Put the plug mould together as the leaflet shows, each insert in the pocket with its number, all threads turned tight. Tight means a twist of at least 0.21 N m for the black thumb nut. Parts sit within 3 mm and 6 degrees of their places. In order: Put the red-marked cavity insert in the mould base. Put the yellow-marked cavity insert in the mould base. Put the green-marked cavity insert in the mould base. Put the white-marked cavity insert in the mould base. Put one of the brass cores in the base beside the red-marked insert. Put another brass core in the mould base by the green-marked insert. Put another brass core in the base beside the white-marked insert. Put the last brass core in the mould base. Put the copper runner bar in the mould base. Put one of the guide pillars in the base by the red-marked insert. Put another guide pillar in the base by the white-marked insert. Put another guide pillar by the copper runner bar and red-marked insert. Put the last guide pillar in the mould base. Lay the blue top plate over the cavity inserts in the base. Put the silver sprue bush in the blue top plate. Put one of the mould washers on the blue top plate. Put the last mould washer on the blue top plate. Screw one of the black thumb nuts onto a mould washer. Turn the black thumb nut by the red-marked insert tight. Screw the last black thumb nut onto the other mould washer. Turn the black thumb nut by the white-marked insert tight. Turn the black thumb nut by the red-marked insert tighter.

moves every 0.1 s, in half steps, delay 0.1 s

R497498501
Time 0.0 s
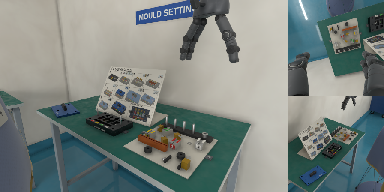C515 R551504387500600500448500585152t500408677i515590678m485590678e536403277

B499502500
B497508500
B495517500
B492525500
B489533500
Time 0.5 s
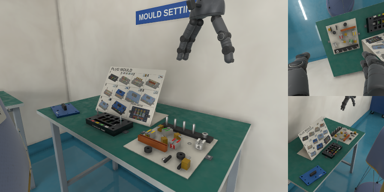C515 R547504390500600500448500585152t500408677i515590678m485590678e534403280

B487540500
B485547500
B483553500
B481559500
B480561500
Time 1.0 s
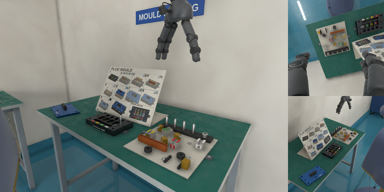C515 R528504407500600500448500585152t500408677i515590678m485590678e516403295

B478565500
B478567500
B478568500
R497498501 B478567500
B479565501
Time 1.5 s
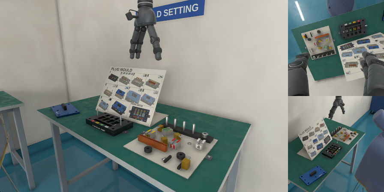C515 R499504431500600500448500585152t500408677i515590678m485590678e488403319

B479563501
B481559500
B482555500
B484549500
B486542500
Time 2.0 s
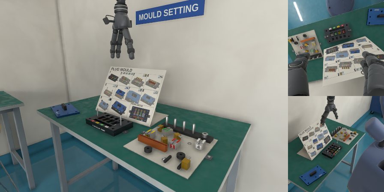C515 R474504453500600500448500585152t500408677i515590678m485590678e462403342

B489534500
B491528500
B494519500
B497511500
hold
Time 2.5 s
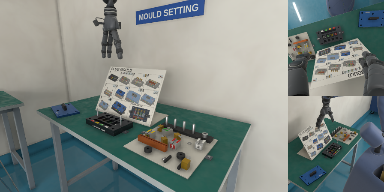C515 R462504464500600500448500585152t500408677i515590678m485590678e448403353

hold
hold
hold
hold
R496498503
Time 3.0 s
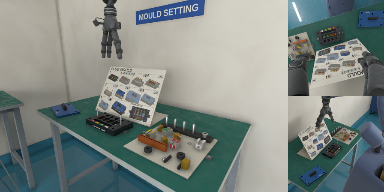C515 R462504464500600500448500585152t500408677i515590678m485590678e447403354

hold
Re509500500
Re511496501
R496498500e512492502
R496500500e512492502
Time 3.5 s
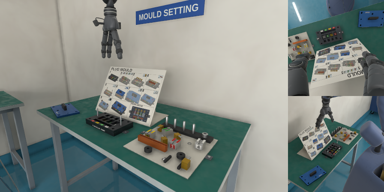C515 R462504464500600500448500585152t500408677i515590678m485590678e448402355

Re515490501
Re517488502
Re519486503
Re520486504
Re520484504
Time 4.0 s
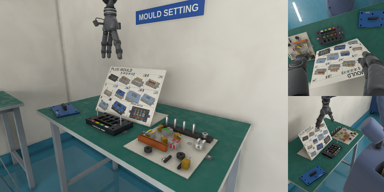C515 R462504464500600500448500585152t500408677i515590678m485590678e451398355

R497498501e520482504
Re522482505
Re522482505
Re522482505
Re521482507
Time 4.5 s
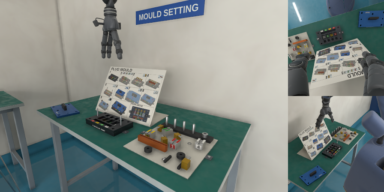C515 R462504464500600500448500585152t500408677i515590678m485590678e456392356

Re521482507
Re521482507
Re521482507
Re519482508
Re519482508
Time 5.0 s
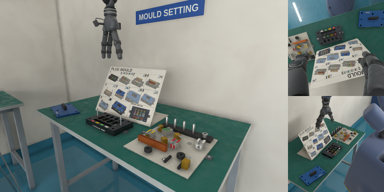C515 R462504464500600500448500585152t500408677i515590678m485590678e462385359

Re519482508
Re518482510
Re518484510
Re516488509
Re513490505
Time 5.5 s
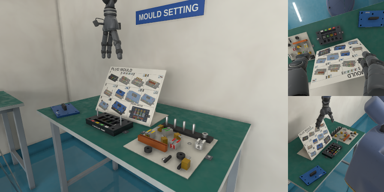C515 R462504464500600500448500585152t500408677i515590678m485590678e465381361

Re511492506
Re509494505
Re507496504
hold
R497494501e506500501
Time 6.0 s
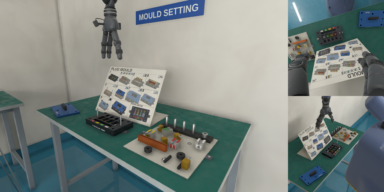C515 R462504464500600500448500585152t500408677i515590678m485590678e467377362

hold
hold
hold
hold
R507498490t500502500i500498500m500498500
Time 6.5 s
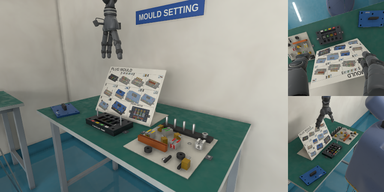C515 R462504464500600500448500585152t500408677i515590678m485590678e467377362

R521500475t500511500i500489500m500489500
R541500454t500512500i500488500m500488500
R559502437t500510499i500489499m500489499e512508440
R573504424t500508499i500490499m500490499e511508429
R580504416t500506500i500489500m500489500e522532417
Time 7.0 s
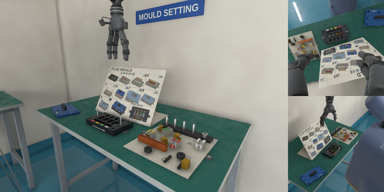C515 R473505453500600500448500585132t500422677i515576678m485576678e469378352

R583506411t500506500i500488500m500488500e531550410
R585508410t500506500i500488500m500488500e520540417
R586506412t500507500i500488500m500488500e508524427
R582506415t500508500i500495500m500495500e502520433
R584506412499502497500t500509500i500496500m500496500e501520435
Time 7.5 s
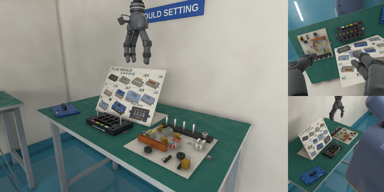C515 R499508427499600501448499585102t500433677i515558678m485558678e474387325

R583508411t500509500e500520441
R585508410t500501500i500496500m500496500e502522446
R584510412t500510500i500488500m500488500e509540446
R574510422t500503500i500499500m500499500e513550450
R565512431t500511500i500494500m500494500e509542462
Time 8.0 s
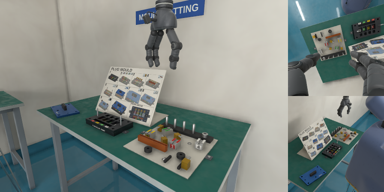C515 R522511403499600501448499586083t500444677i515550678m485550678e474395308

R546510452t500499500i500506500m500506500
R527506471
R508502489
hold
hold
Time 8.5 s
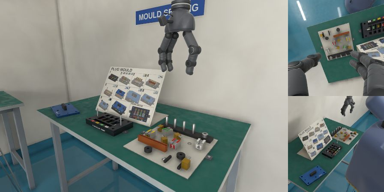C515 R529513395500600501448499586088t500444677i515555678m485555678e475398304

R497496501498500499500
R497498501t500504500i500496500m500496500
R497504501t500512500i500488500m500488500
R497514501500498500500i500488500m500488500
R496530498500494500500t500511500i500488500m500488500
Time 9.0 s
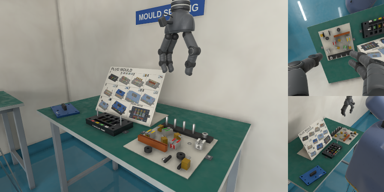C515 R529514395500600500448500585075t500451677i515548678m485548678e475398305

R497544496500490500500t500512500i500488500m500488500
R498560495501488498500t500512500i500488500m500488500e520552493
R496574495501488498500t500512500i500488500m500488500e524564490
R497582494500486500500t500513500i500488500m500488500e522562496
R497584494500484500500t500513500i500488500m500488500e523572495
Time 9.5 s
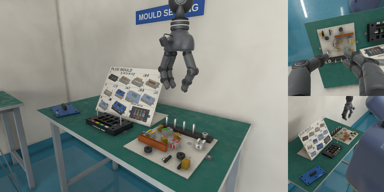C515 R529531394500600500440500580040t500469677i515531678m485531678e479408304

R497584494501484498500t500502500i500496500m500496500e522572494
R498584492501484498500t500508497i500493498m500493498e517560498
R497580494501486498500t500504500i500496500m500496500e517568498
R497578494501486498500t500508498i500495499m500495499e515570497
R497566494501488498500t500516494i500488496m500488496e512554499
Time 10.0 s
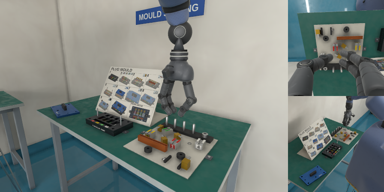C515 R529554392500600500429500570017t500481676i515520678m485520678e484424303

R497550496500490500500t500502500i500498500m500498500
R496534498500494500500t500507497i500494498m500494498
R496520500501496498500t500491504i500504503m500504503e504526497
R496508500e502520496
Rt500492503i500504502m500504502e502512501
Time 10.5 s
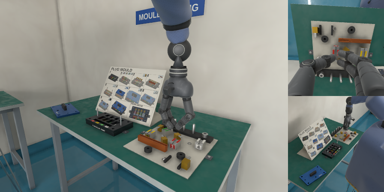C515 R529565391500600500424500565006t500486675i515515677m485515677e486433303

hold
hold
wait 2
R497494501
R495492502
hold
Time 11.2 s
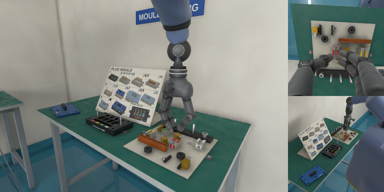C515 R529565391501600500424501565014t500481676i515518678m485518678e486434303

hold
hold
R499512502
R499526502500498500500
R500532500
R500528500
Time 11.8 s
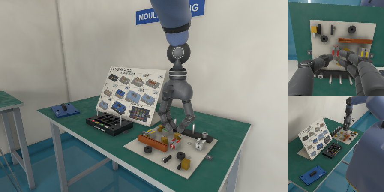C515 R529568392500600500424500565014t500481676i515518678m485518678e486436304

R497526501500500500500
R496522500
R496516500
R497512501
R499508502
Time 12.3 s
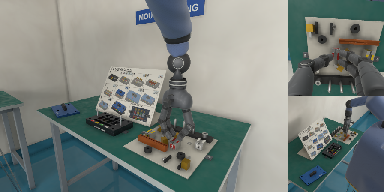C515 R529575392500600500424500565014t500481676i515518678m485518678e487440305

R497504501
hold
R498498499
Rt500504500i500496500m500496500
Rt500505500i500495500m500495500
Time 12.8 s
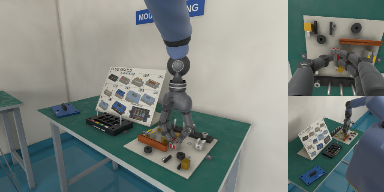C515 R529577392500600500424500565014t500481676i515518678m485518678e487441305

Ri500495500m500495500
Rt500505500i500494500m500494500
Rt500505500i500494500m500494500
Rt500500499i500499500m500494500
Rt500505498i500496498m500496498
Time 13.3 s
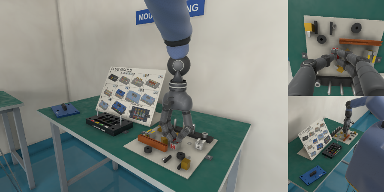C515 R530577392500600500424500565005t500485677i515513679m485513679e487441305

Rt500512495i500492496m500492496
Rt500518492i500487494m500487494
Rt500519491i500486493m500486493
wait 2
R495484502
R491464504
R473442520e497474501
R450428537e498466508
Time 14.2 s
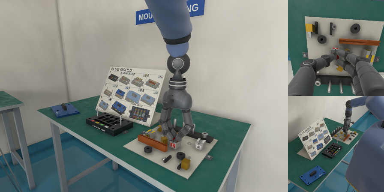C515 R529574392500600500424500565005t500485677i515512678m485512679e487440304

R424434557e502472522
R406450569e505480532
R395466575e508484543
R395474575e510490549
R395480577e511494559
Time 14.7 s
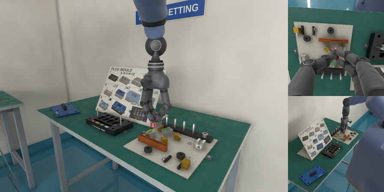C515 R509560407501600500424501565005t500485677i515512678m485512679e487431310

R392486578e512494570
R391490580e513500573
R392494578e511500581
R393496576e509504584
R393500576e507506588
